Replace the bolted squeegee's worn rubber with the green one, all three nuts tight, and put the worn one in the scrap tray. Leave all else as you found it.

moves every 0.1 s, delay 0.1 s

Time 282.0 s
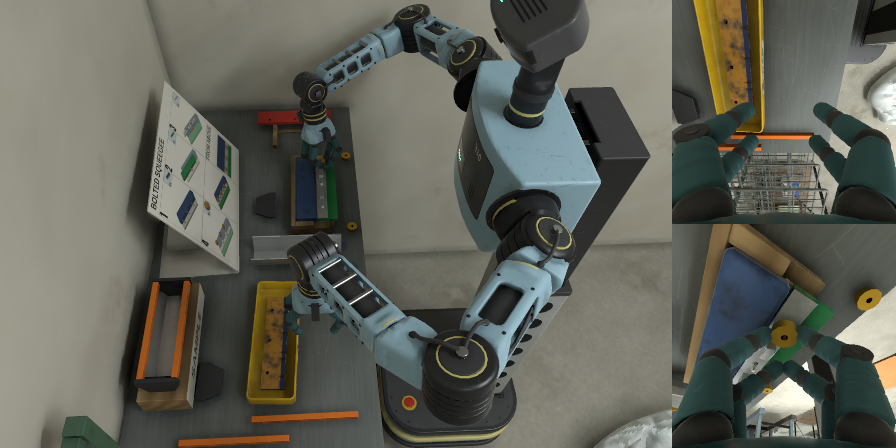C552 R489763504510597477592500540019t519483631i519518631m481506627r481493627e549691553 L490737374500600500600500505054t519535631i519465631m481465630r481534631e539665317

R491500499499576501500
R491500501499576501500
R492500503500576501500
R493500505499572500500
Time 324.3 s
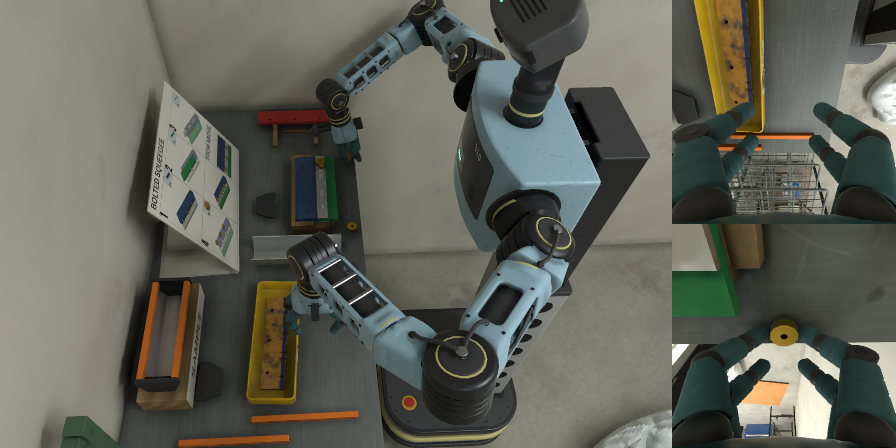C552 R510775525526597502494500600024t519480630i519520630m481520630r481480630e557689556 L490737374500600500600500505054t519535631i519465631m481465630r481534631e539665317

Rt500503501i500497501m500497501r500503501
Rt500498500i500502500m500497501r500503501
Rt500502499i500498499m500499500r500501500
Rt500506498i500492497m500495498r500505498
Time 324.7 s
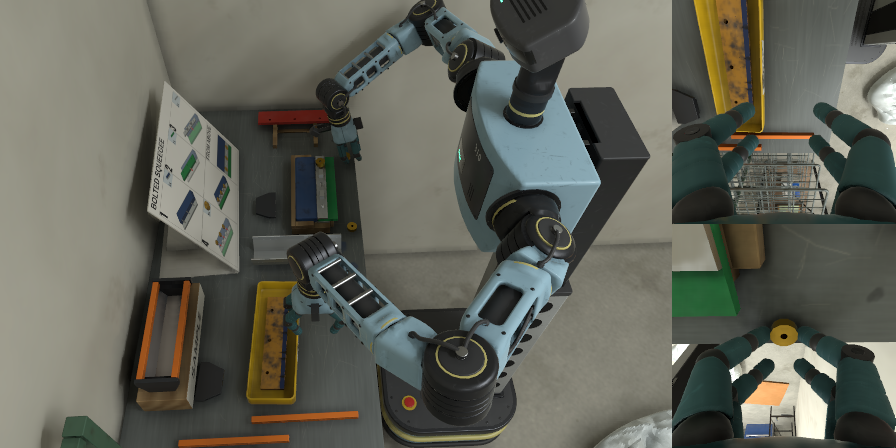C552 R510775525526597502494500600023t519480631i519520631m481517631r481483631e557689556 L490737374500600500600500505054t519535631i519465631m481465630r481534631e539665317

Rt500510497i500486496m500490496r500510496
Rt500510497i500485495m500488495r500512495
hold
Rm500496498r500504498
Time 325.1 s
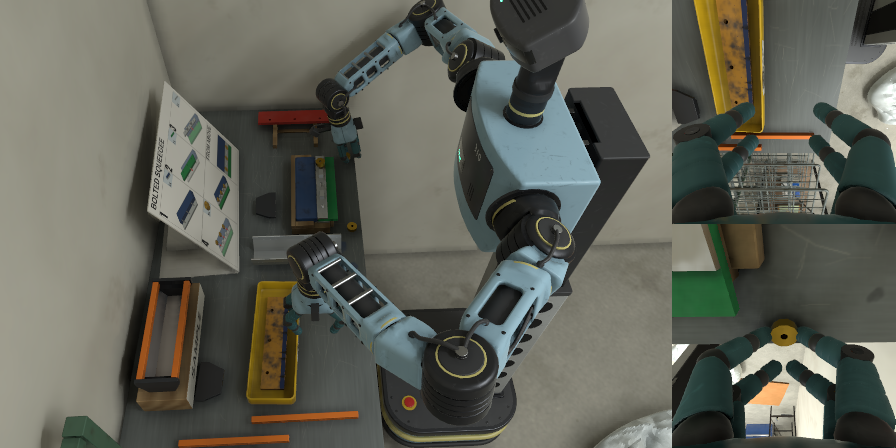C552 R510775525526597502494500600019t519483631i519518631m481507627r481493627e557689556 L490737374500600500600500505054t519535631i519465631m481465630r481534631e539665317

R501491500i500485495
R501477500m500499500r500501500
R500460499500498500500
R500446498500494500500
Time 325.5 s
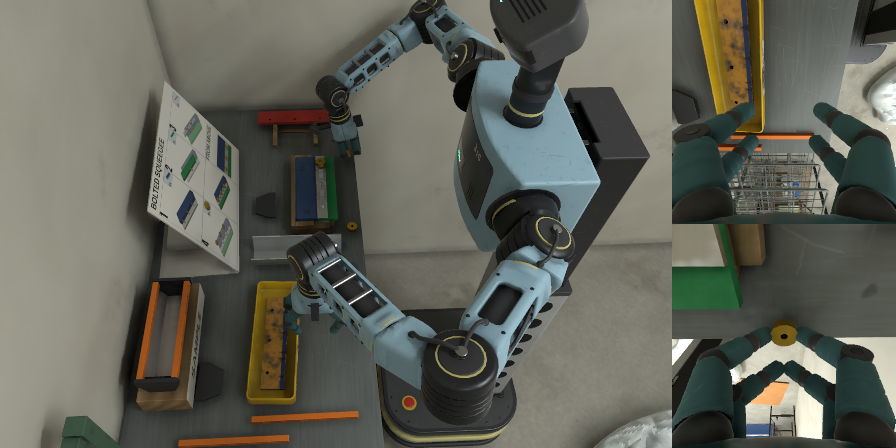C552 R510769525526597502494500600019t519483631i519518631m481507627r481493627e558686557 L490737374500600500600500505054t519535631i519465631m481465630r481534631e539665317

R496447493500483500500
R492460486500466499500
R486476479500450499500e480516493
R481489473500438499500
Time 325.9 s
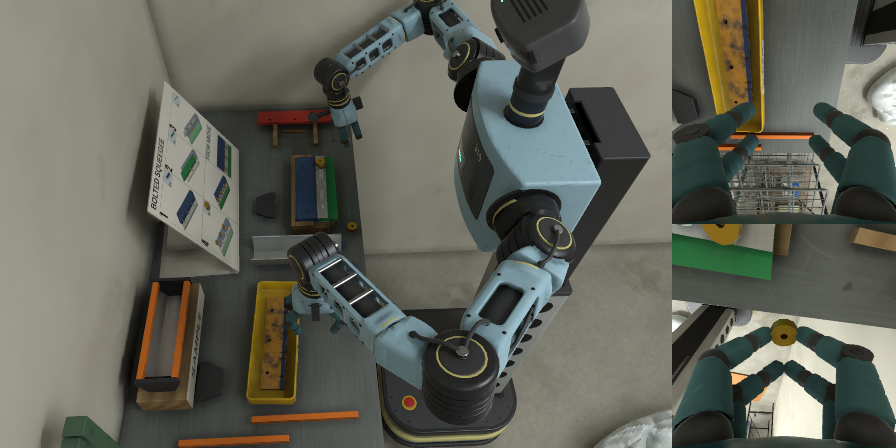C552 R507755522524597509464500593019t519483631i519518631m481507627r481493627e557684557 L490737374500600500600500505054t519535631i519465631m481465630r481534631e539665317

R478495470501432499500
R476498468501429499500
R476499466501428500500
R475499464500428500500
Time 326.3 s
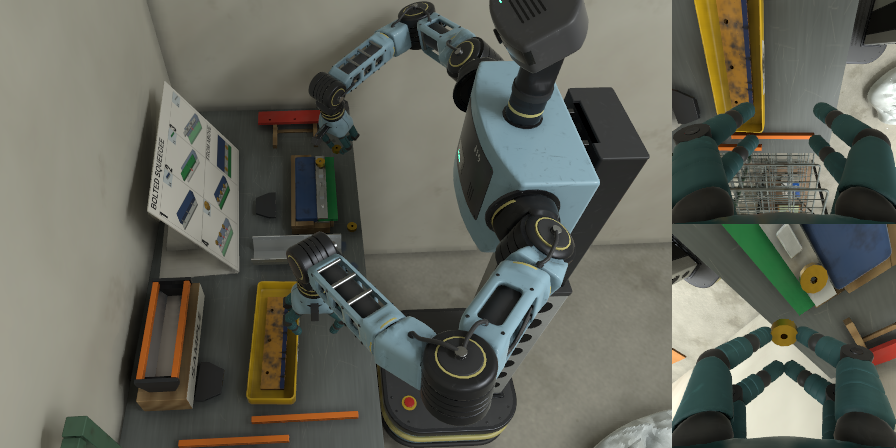C552 R499754513511596524408500540019t519483631i519518631m481507627r481493627e548692553 L489737374500600500600500505054t519535631i519465631m481465630r481534631e539665317

R475499462500428500500
R475499461500428500500
R476500462500432500500
R479502465500439500500
